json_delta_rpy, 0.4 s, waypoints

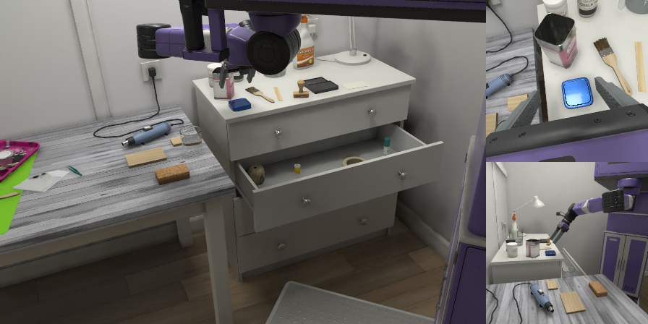R 630 -410 458, 42 -39 -82, -69 -72 -1, 102. Camera -146 1168 1133, 38 -78 -51, -91 -41 -6

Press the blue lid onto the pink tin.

{"arm": {"position": {"x": 0.8, "y": -7.8, "z": -12.5}, "rotation": {"roll": -0.6, "pitch": 0.1, "yaw": -1.4}, "grip": 0.90}}
